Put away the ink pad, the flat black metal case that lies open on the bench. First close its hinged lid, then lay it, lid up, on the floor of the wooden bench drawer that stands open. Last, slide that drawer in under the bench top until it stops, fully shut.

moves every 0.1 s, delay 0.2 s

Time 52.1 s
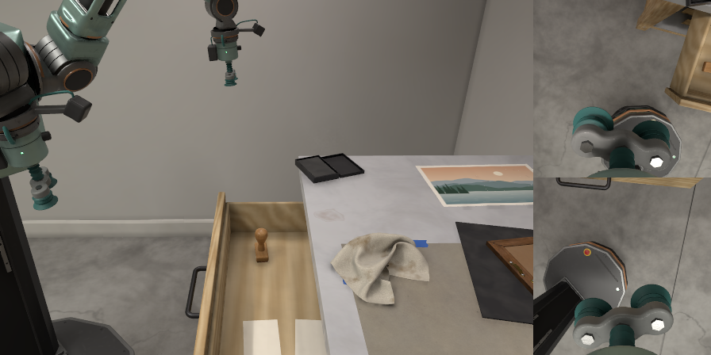C529 R422585394510599511538507408040e348502371 L477592549510599498500498400040e445497494

hold
L507503498500499499500
L519509494500497498500
R500500500 L532515490500496497500
L541519488501494497500e512509506
L546522486501493496500e496495532
L549523485501493495500e485489559
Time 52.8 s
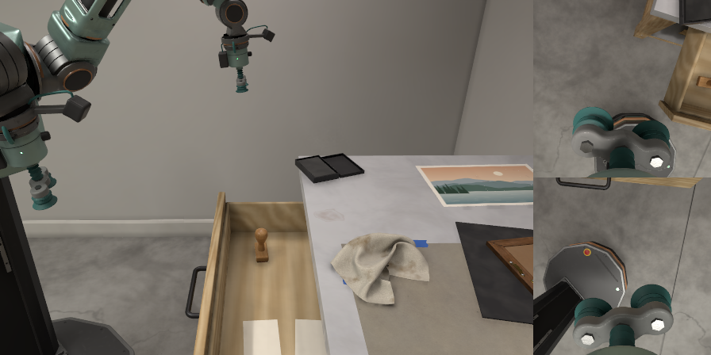C529 R422585394510599511538507408040e348502371 L486596546513599499505498400040e447499494

L549520484501494495500e490497569
L549519484501493495500e503512560
L550521482501493494500e514524548
L552523482501493494500e522533537
L551523483501493496500e528538525
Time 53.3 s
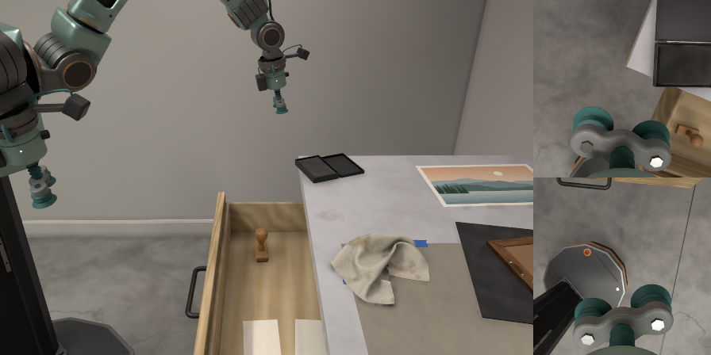C529 R422585394510599511538506408040e348502371 L511608539520598502517498402040e446499520

L549524485501493498500e532542513
L547527485500493501500e536547500
L545532486499493506500e539553488
L540534488498493510500e537556480
L533533491497494512500e534559475
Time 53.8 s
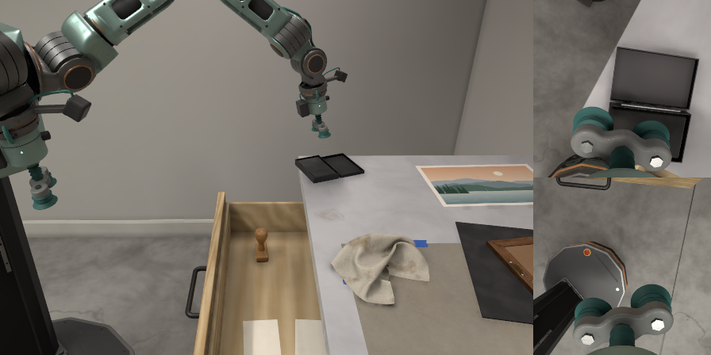C529 R422585394510599511538506408040e348502371 L537621530521598504529498404040e461520530

L524528494497495512500e525555476
L515521496497497510500e518548481
L508512498498498506500
hold
hold
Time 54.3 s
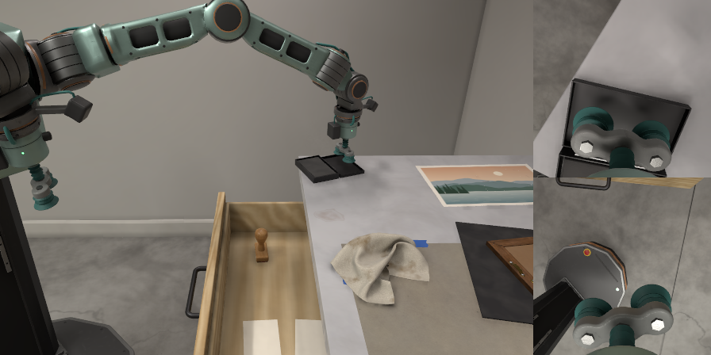C529 R422585394510599511538506408040e348502371 L551635526501600500538500407040e477548519

hold
hold
hold
hold
L500500499
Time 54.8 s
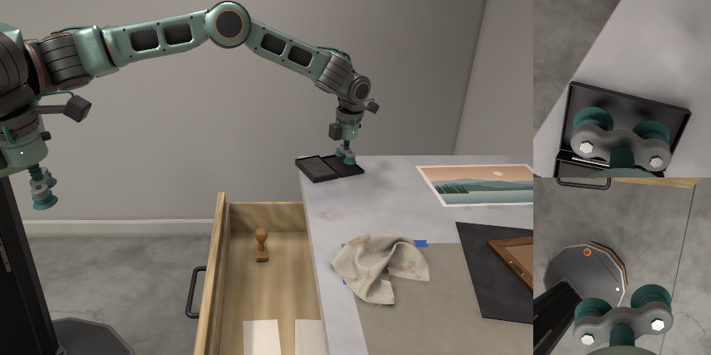C529 R422585394510599511538507408040e348502371 L551635527500600500538500408040e478551518

hold
hold
hold
L500500500500500500460
L501502500
L501504500
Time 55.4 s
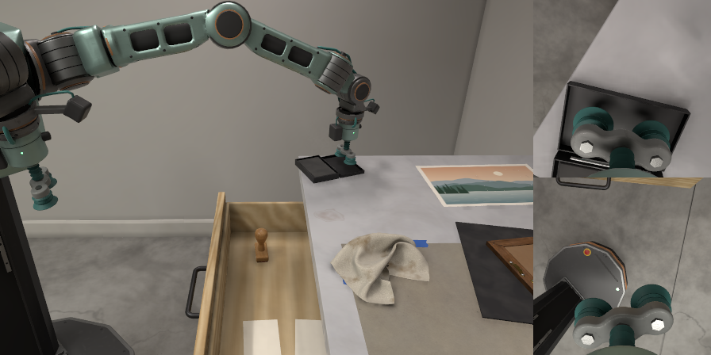C529 R422585394510599511538507408040e348502371 L551635526500600500538500408040e478551518

L501506501500501500500
L502505501
L501505501e502512501
L500505500e501510500
L500506500
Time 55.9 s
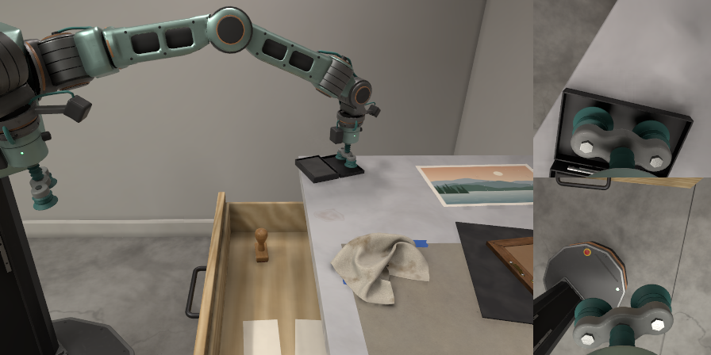C529 R422585394510599511538507408040e348502371 L552638527500600500537500407000e478554517

L500506500
L500505500
L499505500
L500500500
hold
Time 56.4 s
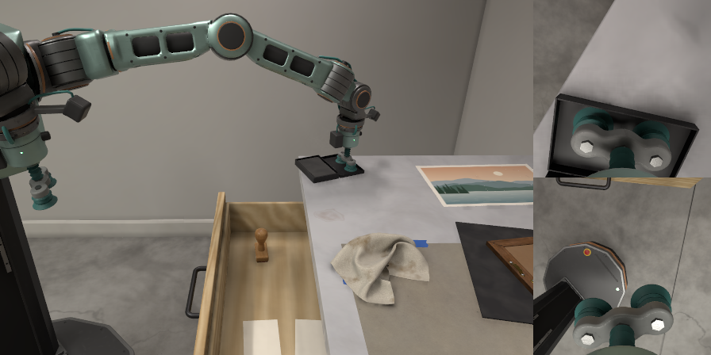C529 R422585394510599511538507408040e348502371 L552641526500600500537500407000e479558517

hold
hold
hold
hold
L501497500502500496500
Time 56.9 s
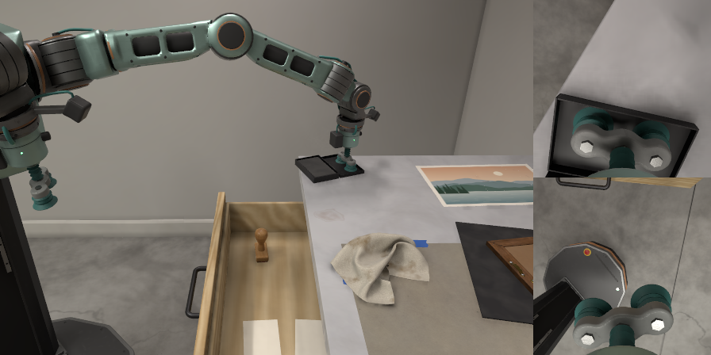C529 R422585394510599511538507408040e348502371 L552641526500600500537500407000e479558517

L501495500504500490500e494481515
L500492500506501485500e491478525
L500491499507502483500e489481531
L501491498507502483500e488487532
L501491498507502482500e488489529
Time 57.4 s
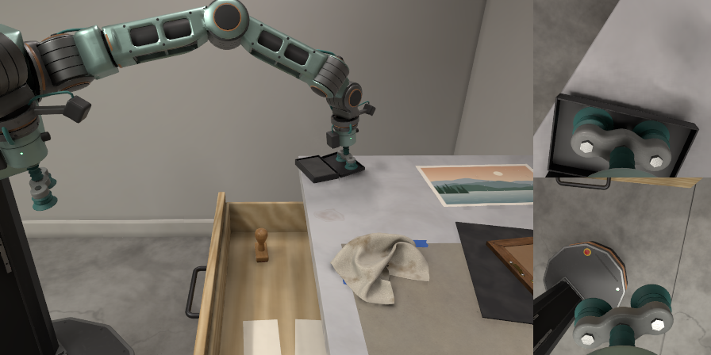C529 R422585394510599511538507408040e348502371 L552638527517598506537500407000e477552523

L501491498507502482500e488491526
L500491497506503482500e489493523
L500491497506503482500e489498523
L499492497506503481500e489507526
L499492496506503481500e490511525
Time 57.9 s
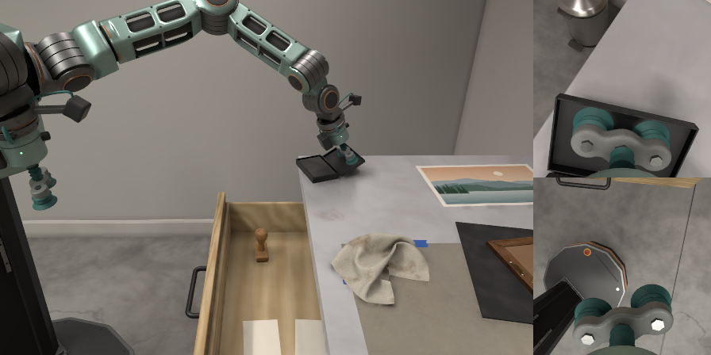C529 R422585394510599511538507408040e348502371 L552634525547587516533500406000e470546538

L499493496506503482500e491508519
L498493497506503482500e492505515
L497494497505503481500e494504512
L496494496505503481500
L496495497505503481500
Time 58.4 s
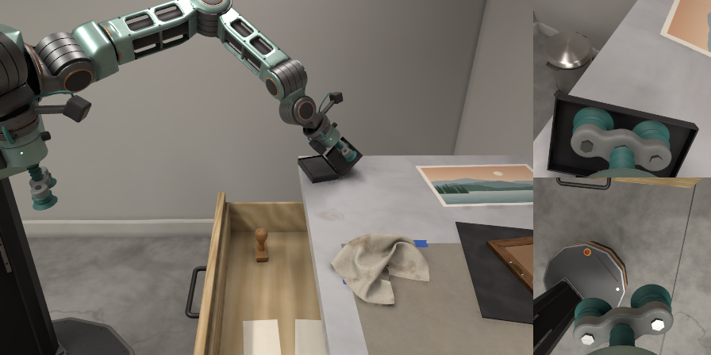C529 R422585394510599511538507408040e348502371 L551630524573564522528500404000e465549549

L496495497505503481500
L495495497504503481500
L494496498504503481500
L494496499505502481500
L493497499504501482500
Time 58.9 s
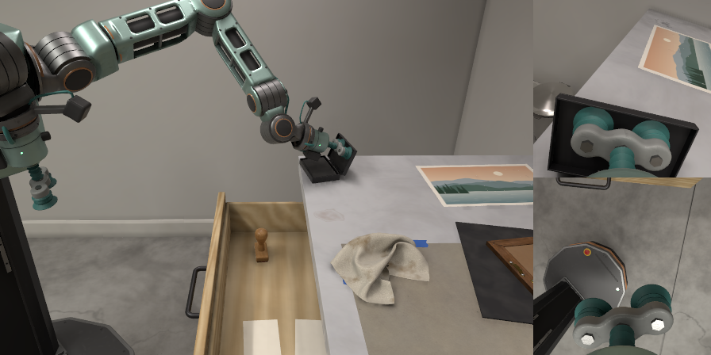C529 R422585394510599511538507408040e348502371 L549627522592534522523500403000e465549550

L494498498504501484500
L495499498503501487500
L496499499502500491500
hold
L500500500500500499500
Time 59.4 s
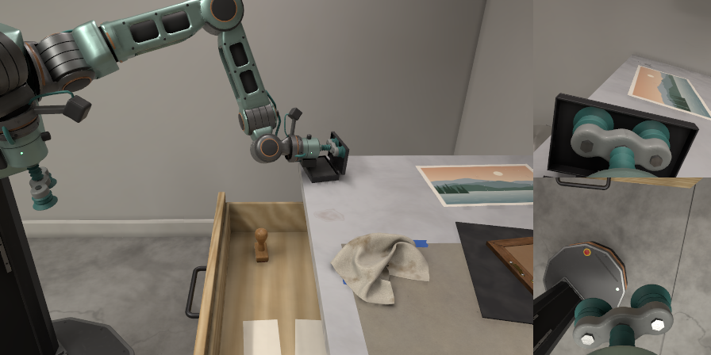C529 R422585394510599511538507408040e348502371 L546625521598505521521500402000e472547534

hold
L500500500
L500500500500500500530
hold
L499500500
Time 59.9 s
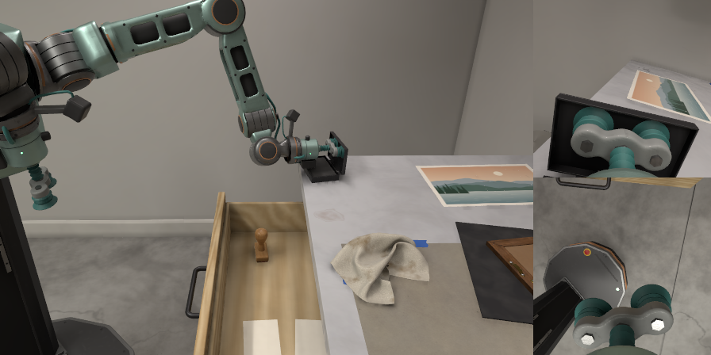C529 R422585394510599511538507408040e348502371 L545625521598503522522500402000e473547531

L494499498500501502500
L488497497499501505500e493493514
L485493496498500509500e484491533
L484490496497499513500e475493548
L488487496497500515500e471496551
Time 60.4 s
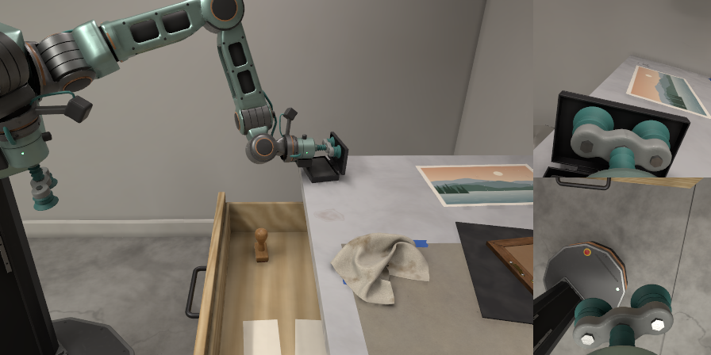C529 R422585394510599511538507408040e348502371 L542625520597508521521501402040e472546533

L492486496496501516500e473499543
L497486496496501517500e480495526
L500485498496500518500e488483507
L504484502497499519500e493474494
L508484503497499519500e495471488
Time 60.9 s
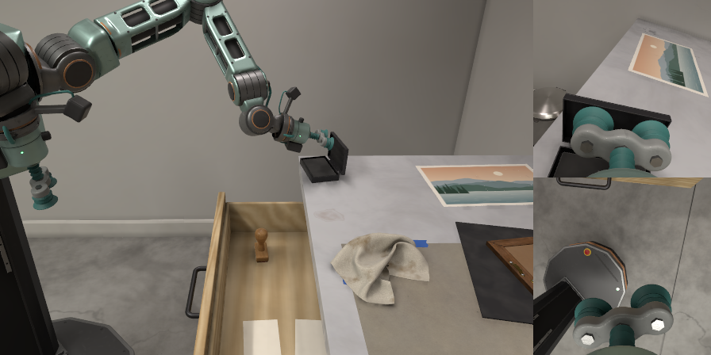C529 R422585394510599511538507408040e348502371 L538618518591536519520500402040e460543554

L513488504496499520500e498479489
L518492504496499520500
L521498505496500520500
L523503505496500519500
L522509505496500519500
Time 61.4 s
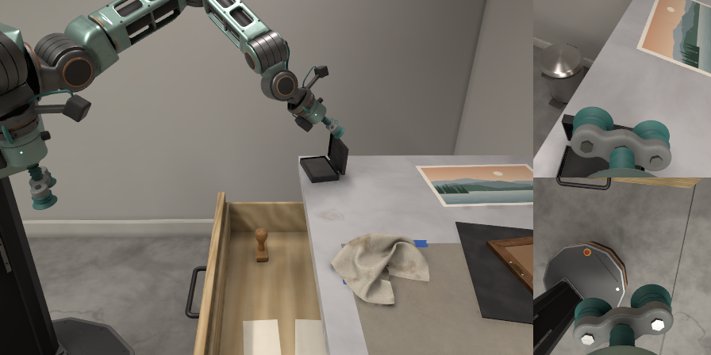C529 R422585394510599511538507408040e348502371 L544612520573566516521500402040e458532550

L520515504496500519500
L512520502496500519500
L502525500496500518500
L489521498497500515500
L478511496498500510500
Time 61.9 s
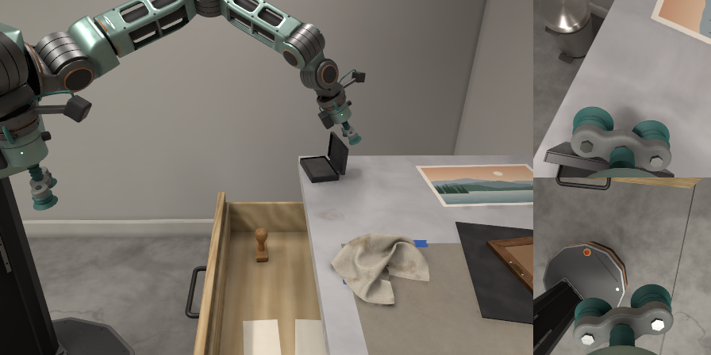C529 R422585394510599511538507408040e348502371 L553620522546588510521500402040e466536540

L471503494498500507500
L469501493498500506500
L471503494498500509500
L474507495498500513500
L482511496497500516500
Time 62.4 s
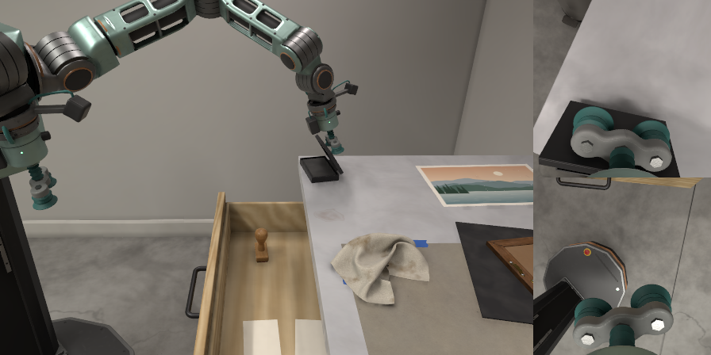C529 R422585394510599511538507408040e348502371 L541624519531595506521500402040e466537540

L492513498497500517500
L499513501497500515500
L501511500497500512500
L501507500498500508500
hold
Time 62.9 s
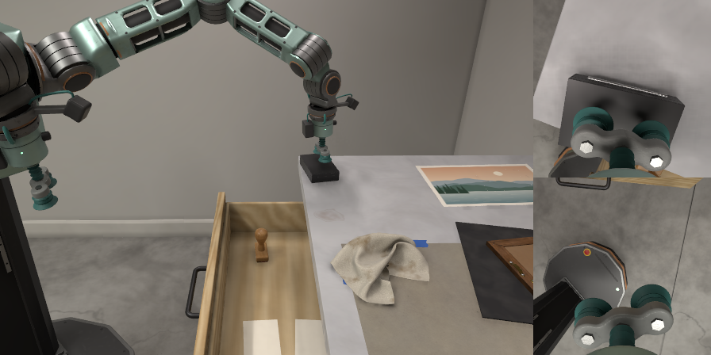C529 R422585394510599511538507408040e348502371 L535630518505600501521500402040e470539534

hold
hold
hold
hold
L500501500500500500460
L500502500500499500500
